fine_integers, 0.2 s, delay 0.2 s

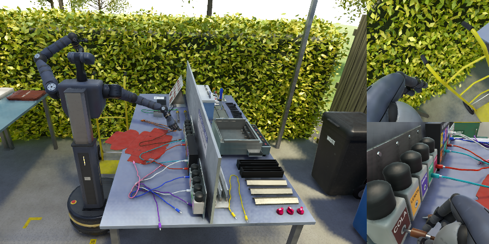R 144 -735 71, -1 -62 -79, -100 1 0, 2, tips 16 35 124, 16 59 125, 7 46 62, -10 43 55, -22 42 50. L 530 143 589, 0 0 -100, -100 0 0, 96, tips 15 12 123, 21 -106 124, 4 -106 125, -13 -107 122, -28 -104 102. Base. Camera -1713 -628 1081, 89 -7 -45, -6 -100 4
14441,-73465,7134,18319,-18408,6281,174,1582,3539,12426,1576,5867,12512,661,4559,6249,-1001,4337,5545,-2224,4175,4998,52977,14297,58923,22207,-22209,0,9600,1506,1200,12308,2108,-10565,12424,400,-10619,12530,-1252,-10690,12154,-2812,-10437,10222,0,0,0

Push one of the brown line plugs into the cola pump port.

14407,-74301,7119,18325,-18461,6343,3,1867,5030,11938,1819,4424,11992,657,4565,6272,-1011,4352,5538,-2193,4177,4986,52969,14277,58929,22207,-22209,2,9600,1506,1200,12308,2108,-10565,12424,400,-10618,12530,-1252,-10690,12154,-2812,-10437,10222,7,0,2
